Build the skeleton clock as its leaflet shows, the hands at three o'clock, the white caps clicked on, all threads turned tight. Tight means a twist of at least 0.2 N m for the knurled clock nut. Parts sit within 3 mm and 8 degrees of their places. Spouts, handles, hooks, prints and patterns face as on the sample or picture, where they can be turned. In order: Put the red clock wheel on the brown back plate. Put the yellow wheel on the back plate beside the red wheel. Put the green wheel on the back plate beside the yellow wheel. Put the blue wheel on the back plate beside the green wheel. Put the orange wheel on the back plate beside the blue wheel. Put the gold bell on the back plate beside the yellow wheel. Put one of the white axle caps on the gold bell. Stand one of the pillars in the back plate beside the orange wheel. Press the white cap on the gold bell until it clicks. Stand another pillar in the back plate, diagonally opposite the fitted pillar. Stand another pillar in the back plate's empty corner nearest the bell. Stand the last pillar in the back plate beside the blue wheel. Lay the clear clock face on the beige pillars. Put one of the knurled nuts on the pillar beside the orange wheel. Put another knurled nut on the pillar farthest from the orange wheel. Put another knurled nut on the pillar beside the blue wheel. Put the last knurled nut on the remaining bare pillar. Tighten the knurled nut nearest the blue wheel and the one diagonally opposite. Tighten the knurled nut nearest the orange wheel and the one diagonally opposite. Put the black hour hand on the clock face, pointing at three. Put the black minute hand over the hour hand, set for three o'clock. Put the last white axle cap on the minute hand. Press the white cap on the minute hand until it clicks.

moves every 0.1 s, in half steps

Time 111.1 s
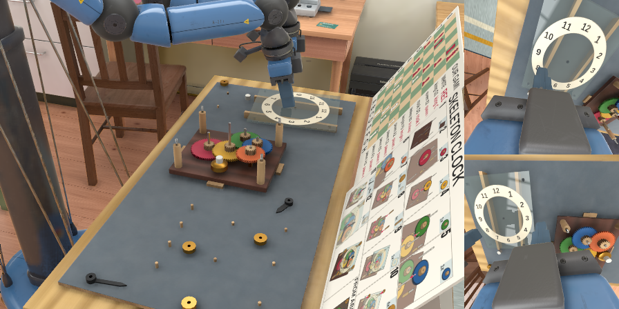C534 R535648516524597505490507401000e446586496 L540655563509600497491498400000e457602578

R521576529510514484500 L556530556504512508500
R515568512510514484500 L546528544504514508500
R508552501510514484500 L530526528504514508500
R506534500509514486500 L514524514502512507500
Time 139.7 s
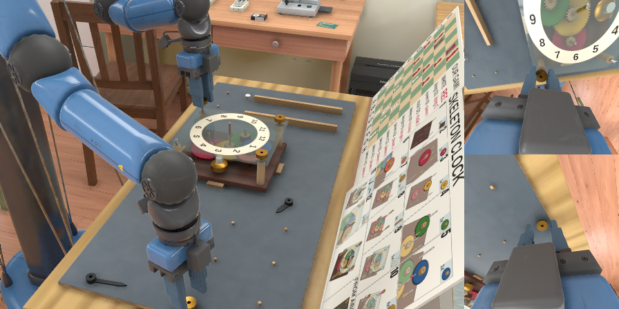C534 R486664386507600495439500421037e426587444 L484646516507600495439500420023e426607575

R502502501
hold
R502504501
R504514501 L504508501499502502500
R503524503 L502514501
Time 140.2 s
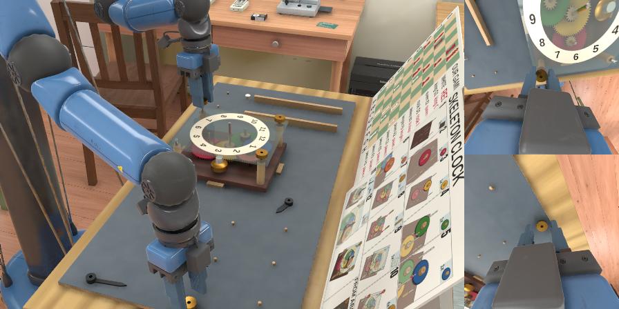C534 R486665386507600495439500421037e427587443 L484646516507600495439500421023e426607575

R501526503 L502518501
R502522501499500502500 L504520501
R502512501 L504514501
hold
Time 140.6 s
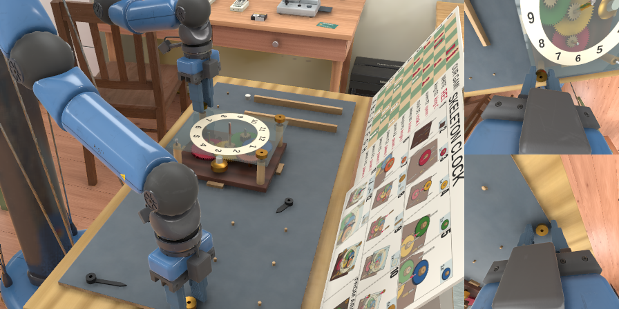C534 R485669386507600495439500421037e428586442 L484649516506600495439500421023e426607576

hold
hold
R504504501500500500463 L504504501500500500510
L504504501500500500507
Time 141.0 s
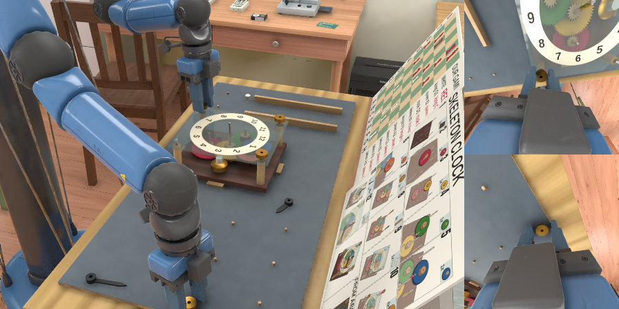C534 R485669386507600495439500421037e428586442 L484649516506600495439500421023e426607576

hold
hold
hold
hold
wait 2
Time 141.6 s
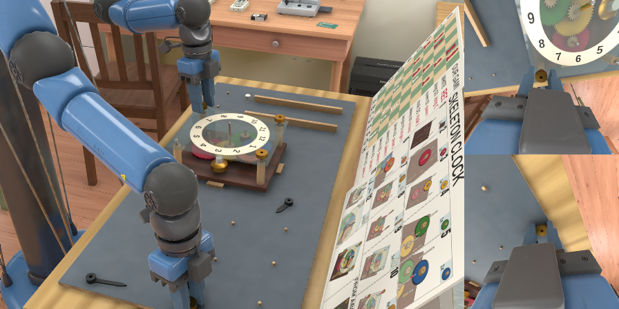C534 R486669386507600495439500421023e428586442 L484649516507600495439500421030e426607576

R500486511500494500500 L504490501
R499470527500490500500 L507476505498496499500
R492470557500488500500 L529476513496486499500
R488472585499486502500 L553482524495476496500
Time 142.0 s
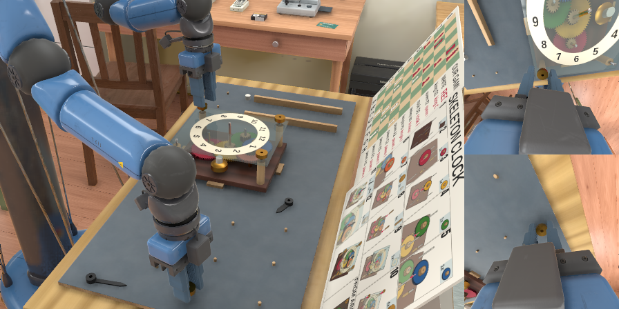C534 R485664392508600495444500417023e423592449 L486645516508600494443499418030e427607575

R487476600499486502500 L570492530495472496500
R488478604502486501500 L576502532493470495500
R487478606502486501500 L565506526493470495500
R487478606501486503500 L546506519495474496500
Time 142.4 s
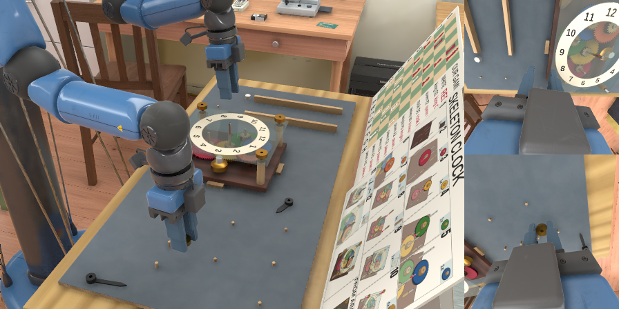C534 R481658414508600496454500411023e413601463 L501644522512599491463496407030e432606574

R487478606501486503500 L526504510497484497500
R486478603502486501500
R486478603502486501500
R487476606502484501500
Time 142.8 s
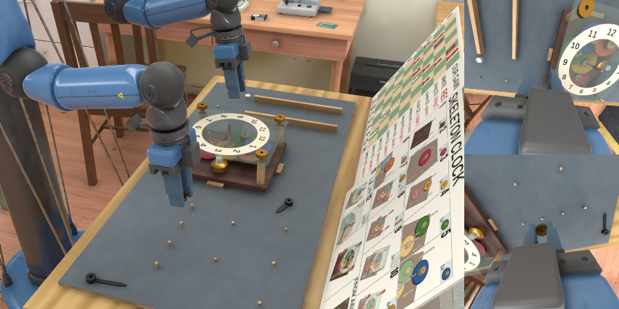C534 R478652437508600497463500407023e404605473 L504644523515598490469495405030e433605574

R487476606500484500500
R488478604500486500500
R488478604501486503500
R488480604501486503500
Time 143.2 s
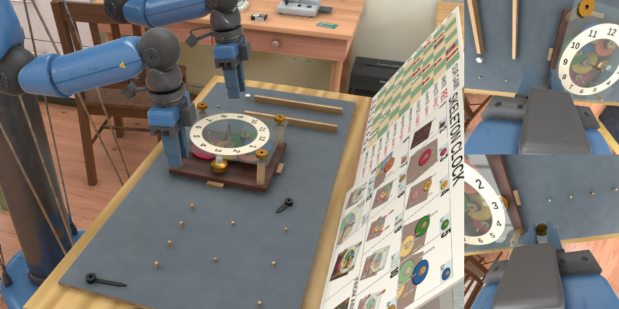C534 R475646460508600497474499403023e396607480 L504644523515598490469495405030e433605574

R489482600502486501500
R491486590502486501500
R494502564502488501500
R499520533502490501500
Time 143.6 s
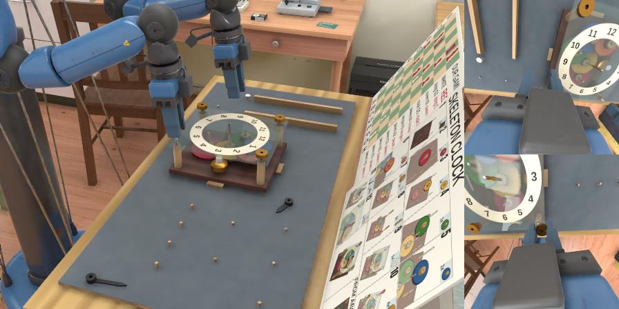C534 R472643478508600498484500401023e393607482 L504644523515598490469495405030e433605574

R502522513500494500500
R503516503
R504510501
hold
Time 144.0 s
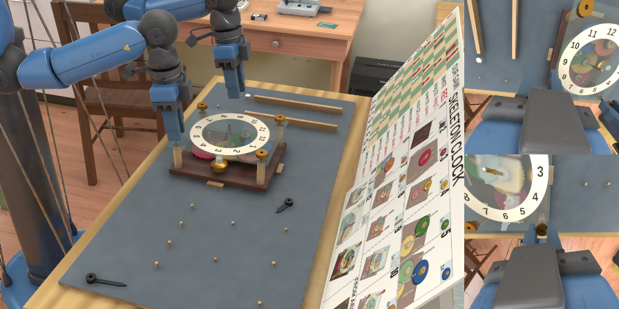C534 R472646479508600498487500401023e392607482 L504644523515598490469495405030e433605574

hold
R504506501
R504512501
R504520501
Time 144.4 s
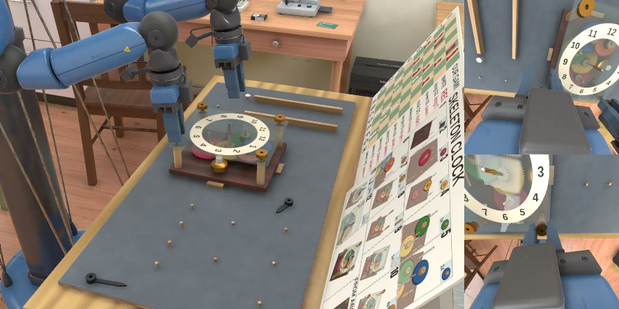C534 R472647480509600498487500401023e392607482 L504644523515598490469495405030e433605574

R504520501
R504514501
hold
hold
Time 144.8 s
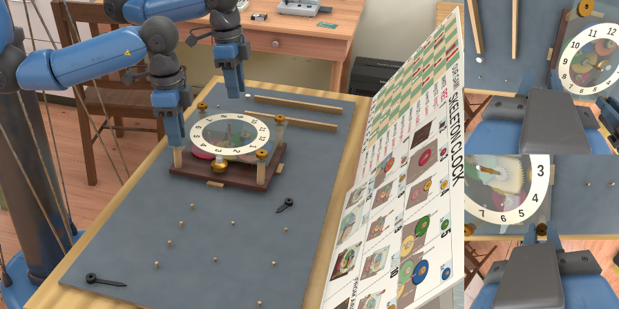C534 R472649480508600499487500401023e391607482 L504644523515598490469495405030e433605574

hold
R504506501500500500510 L504504501
R504506501500500500508
hold
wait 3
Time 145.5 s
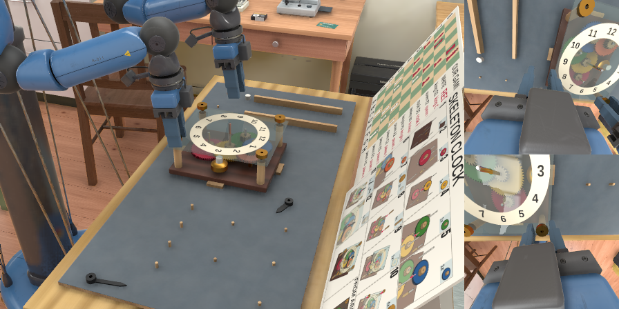C534 R472649480509600499487500401031e391607482 L504644523515598490469495405030e433606574

hold
hold
R501490503 L514502490501488504500
R501480503501498503500 L529502479501474509500
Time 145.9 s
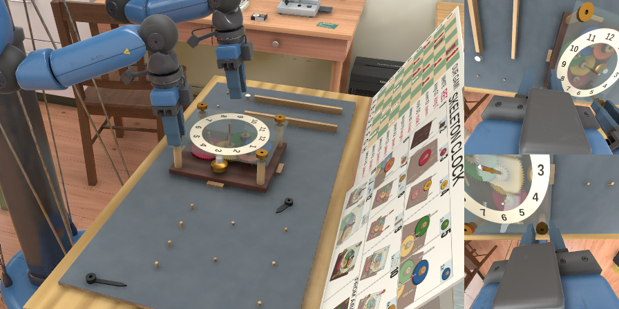C534 R472647480508600499487500401031e391607482 L506643522513599492476495403030e435605573

R504482501502488507500 L547502464500470511500
R503490499500478513500 L562502452500470511500
R502500501500480513500 L569500444501470509500
R504508501501488509500 L572500443502470507500
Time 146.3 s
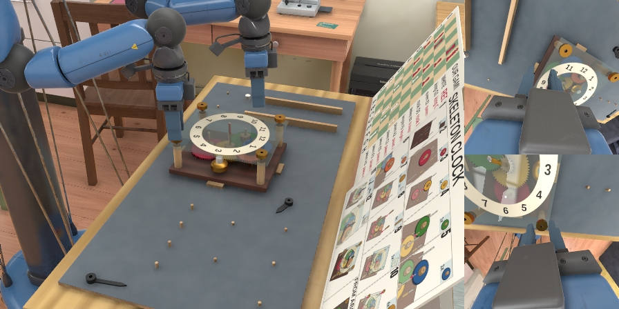C534 R472645480501600500500500400031e396607482 L519643510507600495499495400030e449598562

L565500449502470507500
R499504502 L552504457502470507500
L534510472502470507500
L519516488502472507500
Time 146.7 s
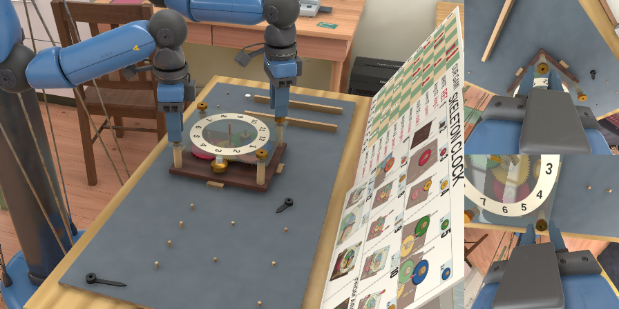C534 R471646480500600500501500400031e396607482 L528644502502600498523498403030e463587552

L510516497502478505500
L504512499501486503500
L504508501499492502500
hold
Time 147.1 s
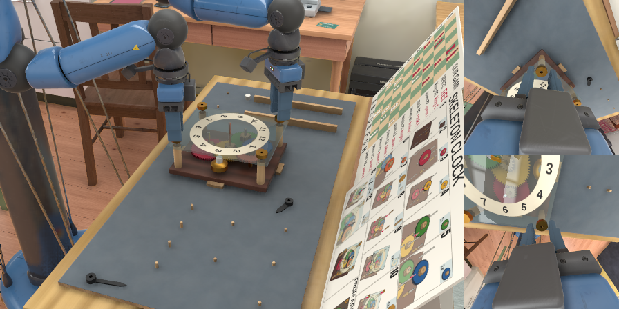C534 R471646480500600500501500400031e396607482 L528646502500600499533499405030e466585550

hold
L502504501
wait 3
L504506499
hold
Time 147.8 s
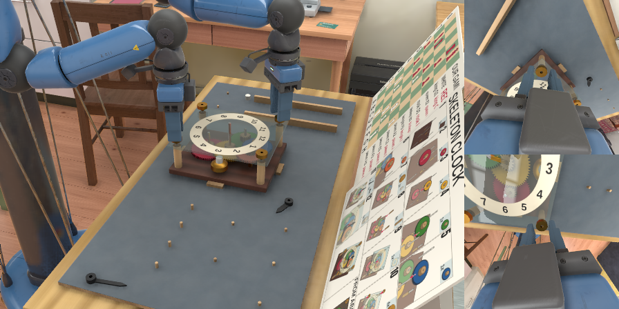C534 R471646480500600500501500400031e396607482 L528646502500600499532499405030e466585550

hold
hold
R504516501 L502516501
R504526501 L502526501502500501500
R504520501 L504520501
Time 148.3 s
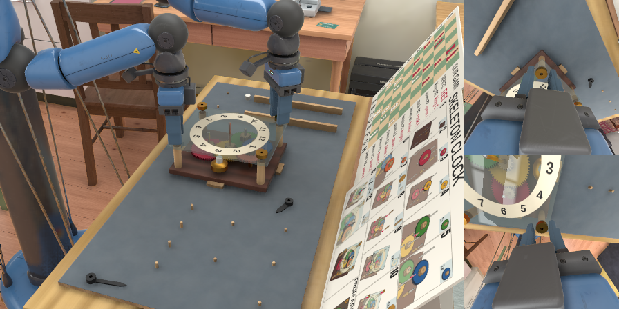C534 R471648480500600500501500400031e396607482 L528648502500600500532500405030e466585550

hold
hold
hold
R504502501500508500469 L502504501500508500469
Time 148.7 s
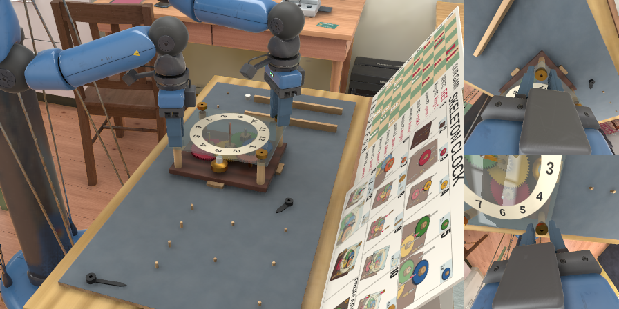C534 R471649480500600500500500400031e396607482 L528649502500600500532500405030e466584550

R504502501500522500500 L502504501500522500500
R504504501500556500500 L504504501500554500500
R502504501499590502500 L504504501500584500500
R502504501499604502500 L504504501500596500500
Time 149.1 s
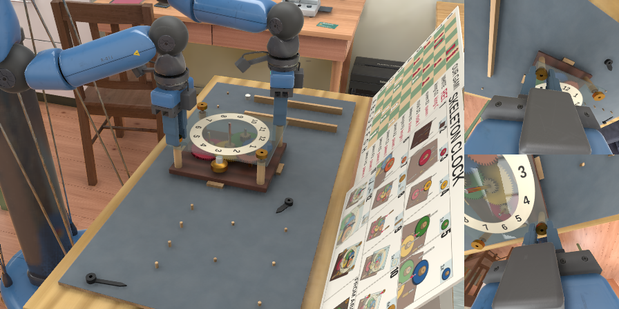C534 R472649480500600500451500413023e396607482 L528649502500600500484500401024e466585550

R501504503500608500500 L504504499500598500500
R501504503500608500500 L504504499499600502500
R503504503499608502500 L504504499499600502500
R503504503502608501500 L504504499500600500500
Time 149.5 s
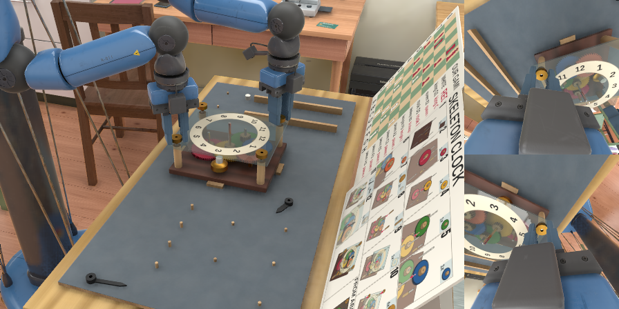C534 R471649480500600500403500477023e396607482 L528649502500600501420500440024e466584550

R503504503502608501500 L504504499498600499500
R503504503500608500500 L503504499498600499500
R503504503500608500500 L503504499500600500500
R503504503502608501500 L503504499500600500500
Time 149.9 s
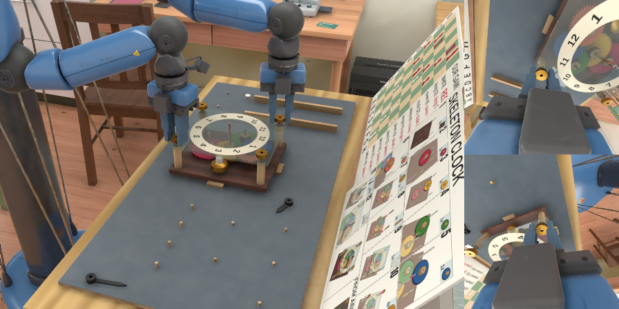C534 R471649480500600500418500557023e396607482 L528649502500600501401500513024e466585550

R503504503502608501500 L503504499500600500500
R504504501500608500500 L503504499499598502500
R504504501500600500500 L503504499499600502500
R504504501502560501500 L503504499500600500500
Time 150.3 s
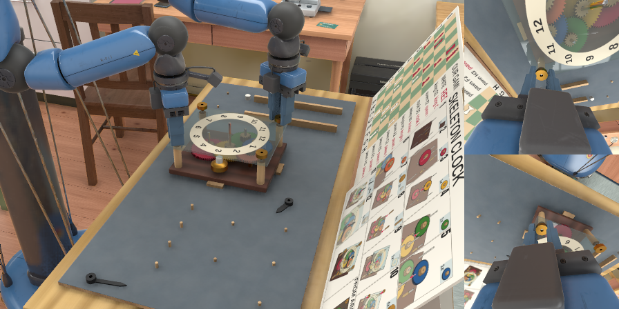C534 R471649480500600500479500598023e396607482 L529649502500600500438500578024e466584550

R504504501500520500500 L503504499500600500500
R504504501500504500500 L500504500499600502500
L500504500499598502500
L500504500499598502500
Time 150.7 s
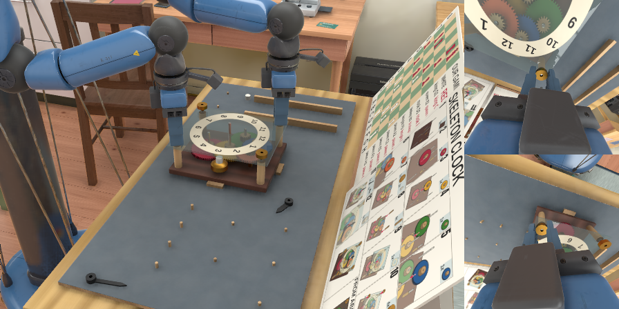C534 R471649480500600500483500599023e396607482 L529649502501600500509500600024e466585550

L500504500500594500500
L502504501500558500500
hold
L502504501501502503500
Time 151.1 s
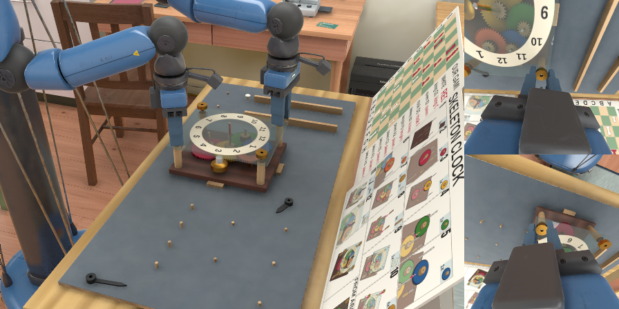C534 R471649480500600500483500599023e396607482 L529649502501600500543500590024e466585550

hold
hold
R504504501500492500510 L502504501500492500510
R504504501500478500509 L502504501500478500508
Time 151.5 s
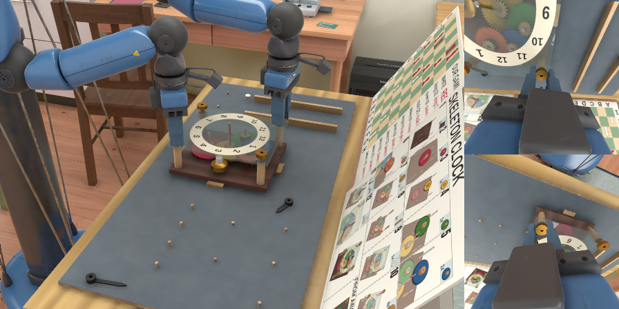C534 R471649480500600500478500598023e396607482 L529649502501600500539500592024e466585550

R504504501500446500500 L502504501499446502500
R504504501500416500500 L502504501499416502500
R504504501500402500500 L504504501500402500500
R501502503500398500500 L504504501500398500500
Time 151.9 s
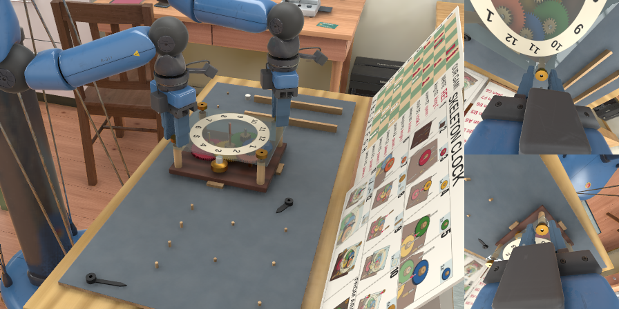C534 R472649480500600500424500565032e396607482 L528649502500600500476500597032e466585550

R501502503500400500500 L502504501500398500500
R504504501500400500500 L502504501502400501500
R504504501500400500500 L504504501500400500500
R504502501500400500500 L504504501500400500500
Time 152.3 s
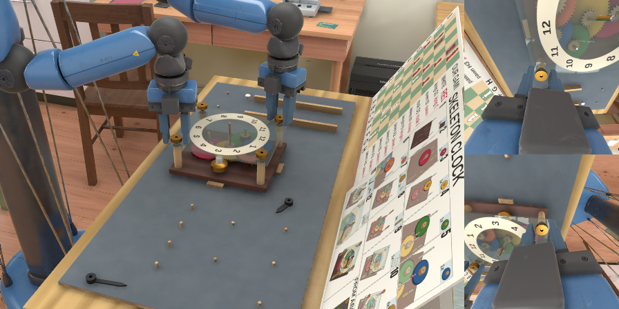C534 R471649480500600500400500494032e396607482 L528649502500600500415500552032e466585550

R504502501499398502500 L504504501499398502500
R504504501499398502500 L504504501500398500500
R502504501500400500500 L504504501500400500500
R502504501500400500500 L502504501500400500500
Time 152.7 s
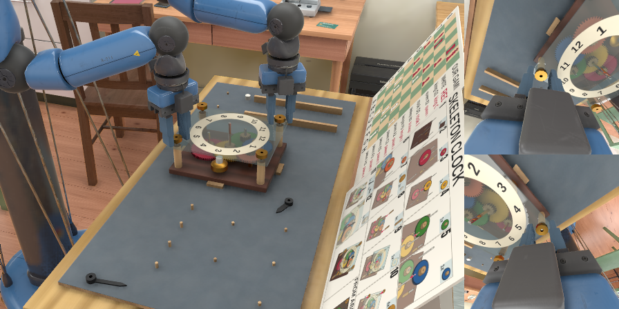C534 R471649480500600500433500425032e396607482 L528649502500600500403500477032e466585550

R502502501500398500500 L504504501500400500500
R504502501500398500500 L504504501500400500500
R504504501500400500500 L504504499499398502500
R503504503500400500500 L504504499499398502500
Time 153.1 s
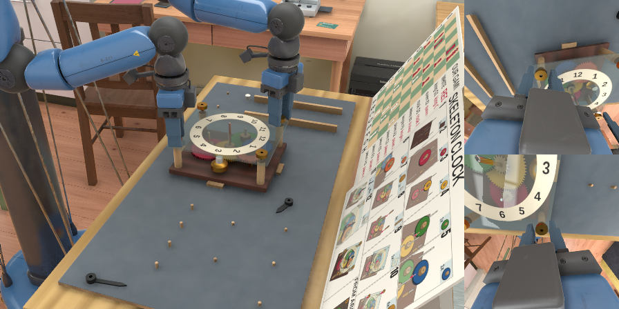C534 R471649480500600500505500400032e396607482 L528649502499600500447500415032e466584550

R503504503500400500500 L504504501500400500500
R504502501498400499500 L502504501500400500500
R502502501498400499500 L502504501500400500500
R502504501500398500500 L504504501500400500500
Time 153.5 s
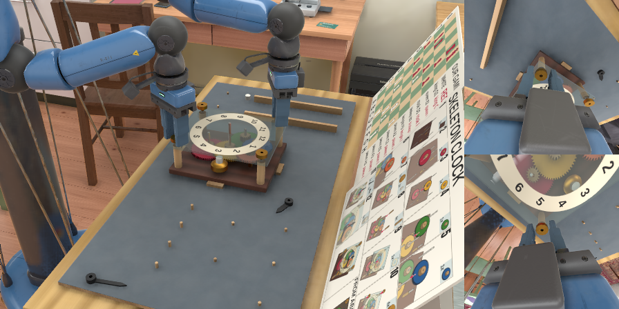C534 R471649480500600500574500432032e395607482 L528649502500600500521500402032e466584550

R504504501500398500500 L504504501500398500500
R504502501500400500500 L504504501500398500500
R504502501500400500500 L504504501500400500500
R504504501500398500500 L502504501500400500500
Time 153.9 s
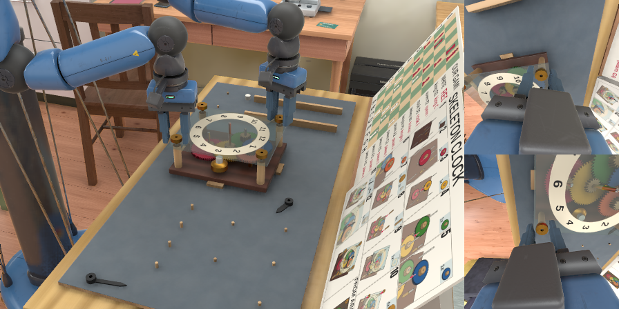C534 R471649480500600501600500504032e395607482 L528649502500600500584500445032e466584550

R504504501498398499500 L502504501500398500500
R504502501498400499500 L504504501500398500500
R503502503500400500500 L504504501500400500500
R504504501500398500500 L504504501500400500500
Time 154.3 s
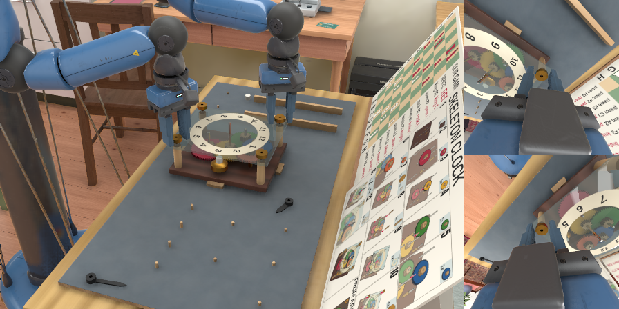C534 R471649480501600500568499573032e396607482 L528649502500600500598500520032e466585550

R502504501500398500500 L504504499500398500500
R502504501500406500500 L504504499500406500500
R504504501500442500500 L502504501500442500500
hold
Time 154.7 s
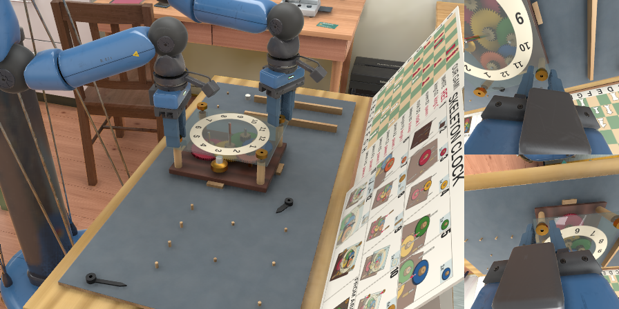C534 R471649480500600501520499598032e395607482 L528649502500600500573500569032e466584550

L504504501
hold
R504502501500502500468 L504504501500502500468
R504502501500508500500 L504504501500508500500
R502502501499520502500 L502504501500520500500
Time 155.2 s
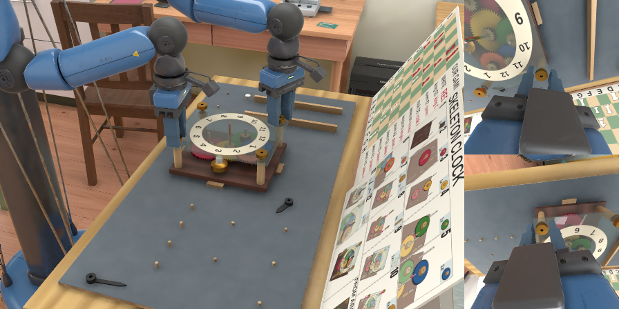C534 R472649480501600501523499597032e395607482 L528649502500600500575499566031e466585550

R501504503499552502500 L502504501500552500500
R504504501500586500500 L502504501499586502500
R504504501500598500500 L502504501499598502500
R504504501500600500500 L502504501500600500500
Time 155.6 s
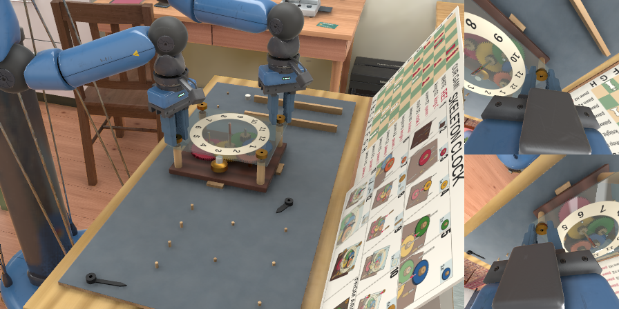C534 R471649480500600500571499570024e396607482 L528649502500600500599500517024e466585550

R504504501500602500500 L502504501500602500500
R504504501499602502500 L502504501499602502500
R504504501499602502500 L502504501499602502500
R504504501500600500500 L502504501500600500500
